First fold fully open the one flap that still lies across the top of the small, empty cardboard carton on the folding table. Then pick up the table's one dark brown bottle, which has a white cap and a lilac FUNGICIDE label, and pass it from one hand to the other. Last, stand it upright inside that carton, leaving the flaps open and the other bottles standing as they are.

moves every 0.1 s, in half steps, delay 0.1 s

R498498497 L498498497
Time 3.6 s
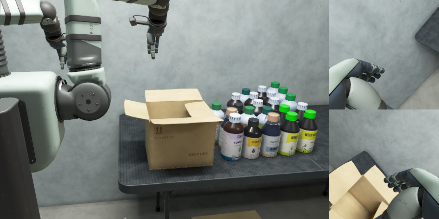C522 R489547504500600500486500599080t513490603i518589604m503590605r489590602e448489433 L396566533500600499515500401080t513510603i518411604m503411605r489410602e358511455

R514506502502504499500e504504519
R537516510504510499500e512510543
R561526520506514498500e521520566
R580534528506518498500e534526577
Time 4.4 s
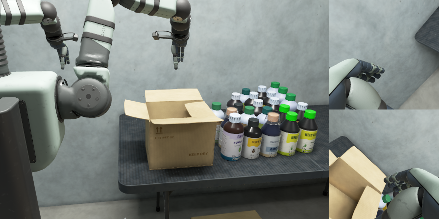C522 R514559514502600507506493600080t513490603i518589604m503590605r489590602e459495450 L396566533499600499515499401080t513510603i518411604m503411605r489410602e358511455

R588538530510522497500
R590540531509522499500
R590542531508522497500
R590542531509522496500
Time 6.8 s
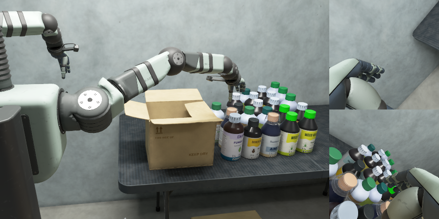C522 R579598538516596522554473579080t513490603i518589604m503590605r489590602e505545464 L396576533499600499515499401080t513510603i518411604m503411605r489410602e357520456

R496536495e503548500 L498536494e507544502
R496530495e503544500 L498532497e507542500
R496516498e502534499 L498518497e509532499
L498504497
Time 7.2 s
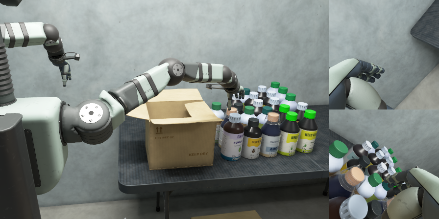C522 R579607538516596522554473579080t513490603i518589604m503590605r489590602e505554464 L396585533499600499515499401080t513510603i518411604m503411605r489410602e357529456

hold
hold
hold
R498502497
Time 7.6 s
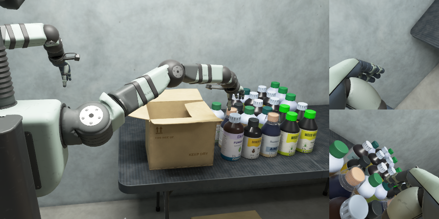C522 R579607538516596523554473579080t513490603i518589604m503590605r489590602e505555463 L396585532500600499515500401080t513510603i518411604m503411605r489410602e357530455

R500518503502506499500t500503501i500497501m500496500r500496500
R501534509502510499500t500505501i500495501m500495500r500495500
R503540510502510499500m500495500r500495500
R504540509502508499500t500504501i500497500m500499500r500497500
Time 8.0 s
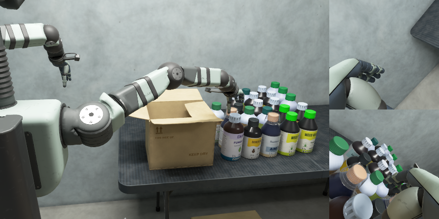C522 R580612540517596522558472577079t513493604i518585605m503586605r490586602e504558465 L396585533500600499515499401080t513510603i518411604m503411605r489410602e357530455

R503536508502506499500t500509501i500496501m500498500r500498500
R505534506502504499500t500501500i500499500
R504532505t500504500i500498500
R502532503t500497499i500501499m500499500
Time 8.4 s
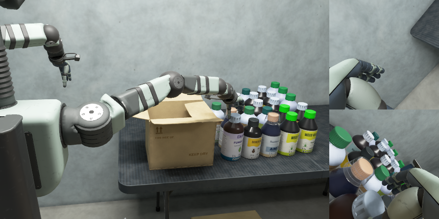C522 R582621542518596522561471574071t513499605i518582606m503584605r490583602e505566467 L396585533500600499515499401080t513510603i518411604m503411605r489410602e357530455

R501528504i500501500
R500522503
R499510498
Rt500499500
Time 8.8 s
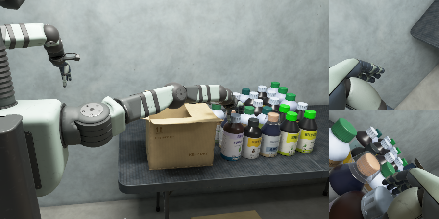C522 R583627544518596523561471574073t513497604i518583605m503583605r490583602e508575466 L396585533500600499515499401080t513510603i518411604m503411605r489410602e357530455

hold
Rt500503500i500499500m500498500r500498500
Rt500506500i500496500m500495500r500495500
Rm500495500
Rt500505500i500496500m500495500r500495500
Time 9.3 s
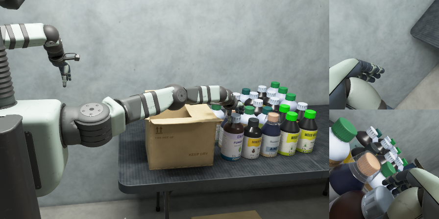C522 R583627544518596523561471574069t513499604i518581606m503581605r490581602e508576466 L396585533500600499515499401080t513510603i518411604m503411605r489410602e357530455

Rt500506500i500497500m500495500r500495500
Rt500506500i500497500m500495500r500495500
Rt500505500i500497500m500495500r500495500
Rt499500500i500497500m500495500r500495500
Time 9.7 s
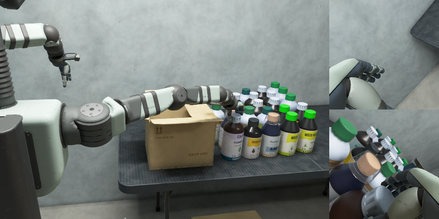C522 R583627544518596523561471574057t513505604i518576606m503574605r490574602e508576466 L396585533500600499515499401080t513510603i518411604m503411605r489410602e357530455

Rt500499500i500497500m500495500r500495500
Ri500497500m500495500r500495500
Ri500496500m500501500r500495500
Rm500501500r500495500
Ri500496500r500495500
Ri500496500r499500500
Ri500496500
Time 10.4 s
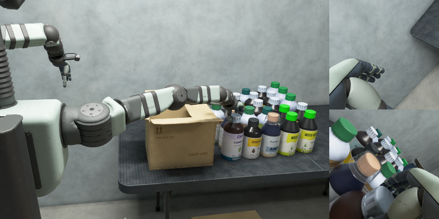C522 R583627544518596523561471574054t513504604i517569606m503571605r490566602e508576466 L396585533500600499515499401080t513510603i518411604m503411605r489410602e357530455

Ri500495500
Rt500510500i500496499m500497499r501499500
Rt501527497i500487498m500492499r501496499
Rt503542490i499478495m500488498r501494499
Rt503544487i499476494m500487498r500493499
Rt503544486i499474493m500485497
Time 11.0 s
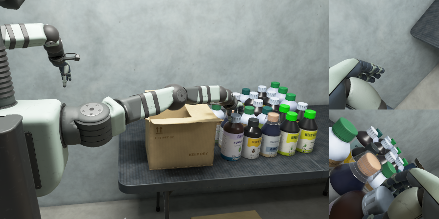C522 R583627544518596522561471574047t514508605i518566605m503570605r489566602e508576466 L396585533500600499515499401080t513510603i518411604m503411605r489410602e357530455

Rt503543485m501484496
R495494494r501493499
R495484489t502543485
R491474484
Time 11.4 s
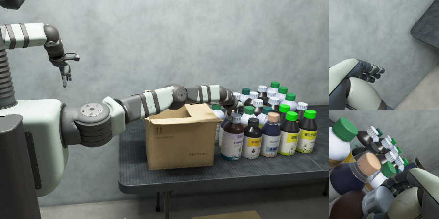C522 R583627543518596522561472574046t514509605i518566605m503569605r489566602e508576466 L396585533500600499515499401080t513510603i518411604m503411605r489410602e357530455

R486464478
R484456475
R484458475
R486460478
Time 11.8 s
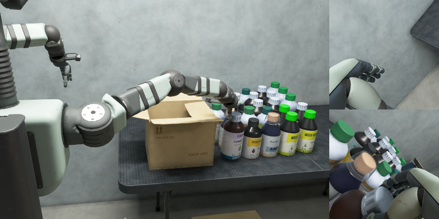C522 R582623540518596522561471574046t514508605i518565605m503568605r489564602e505564467 L396585533499600499515499401080t513510603i518411604m503411605r489410602e357530455

R491472487
hold
hold
hold
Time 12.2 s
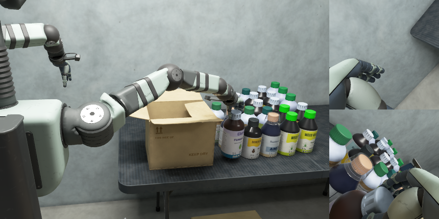C522 R581620538518596522561471574046t514508605i518565605m503568605r489564602e504559467 L396585533499600499515499401080t513510603i518411604m503411605r489410602e357530455

hold
R492486493t501544485m500487497r501493499
R491486477502496499500
R487488452502490499500
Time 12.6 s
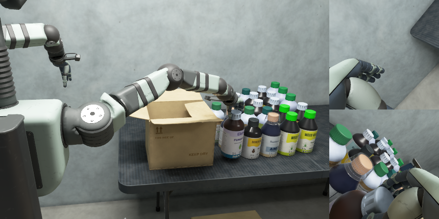C522 R581620537518596523560471574046t514508605i518565605m503568605r489564602e503559467 L396585533499600499515499401080t513510603i518411604m503411605r489410602e357530455

R485488425500482500500
R482486404497474500500
R482486394497472500500t500544485e523480464
R481488390498472501500
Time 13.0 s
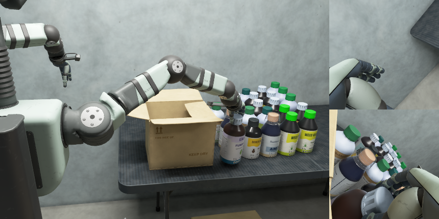C522 R578619521515596525548471583046t514508605i518564605m503568605r489564602e505551461 L396585533499600499515499401080t513510603i518411604m503411605r489410602e357530455

R481490393498472501500
R479490394498470501500
R475488394498470501500 L495504494501502494500
R471488395498468501500 L498516487501504487500
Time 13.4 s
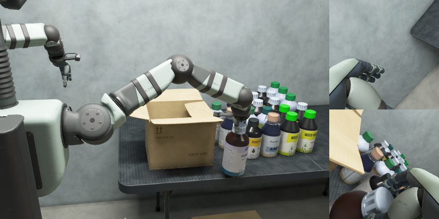C522 R575619498509596526530473591046t513508605i518564605m503568605r489564602e510548452 L396585533500600499514499401080t513510603i518411604m503411605r489410602e357530455

R455488404497468500500e524504455 L499526481499504478500
R434490420497466500500e511486457 L500534476498506470500
R414490439497468500500e498468464 L501540474498508467500
R398488463497470500500e485456476 L501544474498508464500
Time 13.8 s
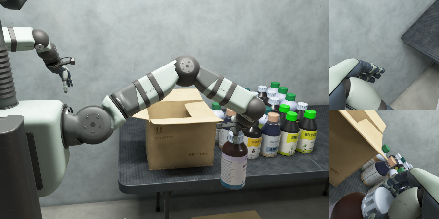C522 R566619479503597525508475596046t512508605i518564605m503568605r489564602e514547442 L398592529518598498510496401080t513510603i518411604m503411605r489410602e344531457

R390490479498470501500e476452480 L501544474498508464500
R388492483498472501500e475456489 L503544473498508464500
R393492482499472498500e470460497 L506542474500508466500
R394490483499472498500e468462501 L506542474500508466500
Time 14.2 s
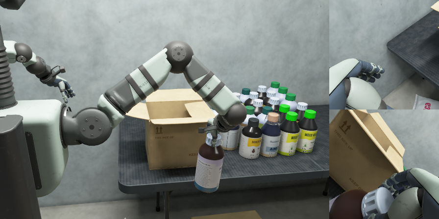C522 R543619474498597524488476596046t512508605i518564605m503568605r489565603e509537438 L400602524543590495502494400080t513510603i518411604m503411605r489410602e326540460

R393490482497472500500e468466506 L504544472497508465500
R391490483497472500500e467466502 L504544472497508465500
R389490484497474500500e464470504 L504546475500508466500
R392490485497474500500e462476515 L504546475500508466500
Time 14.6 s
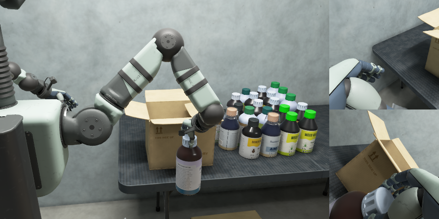C522 R523620471495597522471477593046t512508605i518564605m503568605r489564603e501529439 L402610519562578491496492400080t513510603i518411604m503411605r489410602e313553462

R394490483497474500500 L506546474498508464500
R395492482497474500500 L507546472498510464500
R397492491497472500500 L510546473500508466500
R398494503498472501500 L516550474500508466500
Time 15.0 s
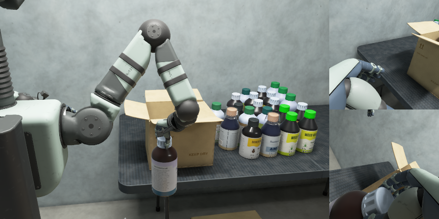C522 R500619468492598519453479586046t512508605i518564605m503568605r489565603e493524443 L405620513580559486487494401080t513510603i518411604m503411605r489410602e304570461

R404494518497472500500 L530554473498508467500
R416496537497472500500 L550560471498508467500
R432498552499474498500e459496525 L567562473498506470500
R443500564499478498500e465500520 L578558475498506474500
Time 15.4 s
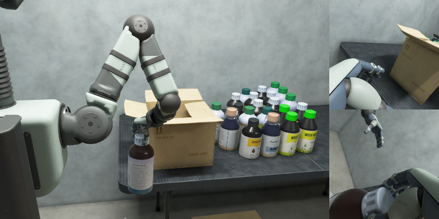C522 R477620474488598514434481573046t513508605i518564605m503568605r489565603e482521452 L414633507592534480479497402080t513510603i518411604m503411605r489410602e304589462

R451498568499478498500e462506530 L580550477500504480500
R452498567499478498500e460514537 L572546477500504483500
R457496556500482497500e465514530 L556536482501502487500
R465492540502488499500 L538524487500500490500
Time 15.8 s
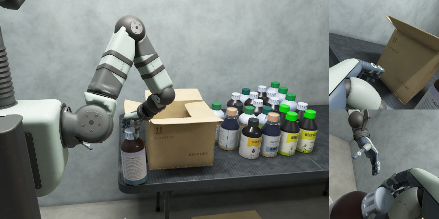C522 R468622487486598511424482562046t512508605i518564605m503568605r489564603e474522458 L430643503595522476476499403080t513510603i518411604m503411605r489410602e318607464

R478490521502494499500 L523512491
R492490506 L510504493
hold
hold
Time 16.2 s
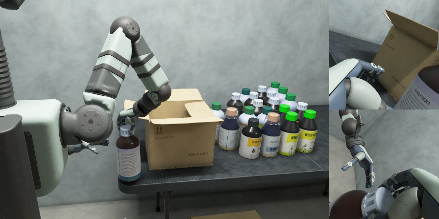C522 R463622494486598511420482557046t512508605i518564605m503568605r489564603e470523461 L436646502596517476476500403080t513510603i518411604m503411605r489410602e324613464

hold
hold
hold
R498488494 L495496494
